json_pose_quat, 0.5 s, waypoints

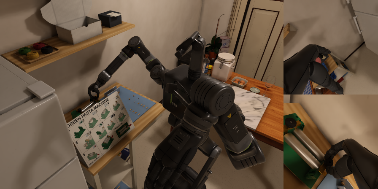R 260 -653 145, -1 0 -100, 55 -84 0, 17, tips 9 30 124, 28 58 125, 12 65 125, -10 41 62, -22 41 56. L 514 322 622, 0 0 -100, -100 0 0, 96, tips 15 12 123, 21 -106 124, 4 -106 125, -13 -107 122, -28 -104 102. Base. Camera 746 514 1090, -50 -62 -61, -77 63 -2
{"right": {"position": [0.260, -0.653, 0.145], "rotation": [0.001, -0.958, -0.286, 0.006], "gripper": 0.017, "thumb": [0.009, 0.030, 0.124], "index": [0.028, 0.058, 0.125], "middle": [0.012, 0.065, 0.125], "ring": [-0.010, 0.041, 0.062], "little": [-0.022, 0.041, 0.056]}, "left": {"position": [0.514, 0.322, 0.622], "rotation": [0.001, -0.707, 0.707, 0.002], "gripper": 0.096, "thumb": [0.015, 0.012, 0.123], "index": [0.021, -0.106, 0.124], "middle": [0.004, -0.106, 0.125], "ring": [-0.013, -0.107, 0.122], "little": [-0.028, -0.104, 0.102]}, "base": [0.000, 0.000, 0.000]}

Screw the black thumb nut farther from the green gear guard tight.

{"right": {"gripper": 0.004, "thumb": [0.020, 0.041, 0.122], "index": [0.020, 0.057, 0.124], "middle": [0.005, 0.054, 0.124], "ring": [-0.010, 0.041, 0.061]}}
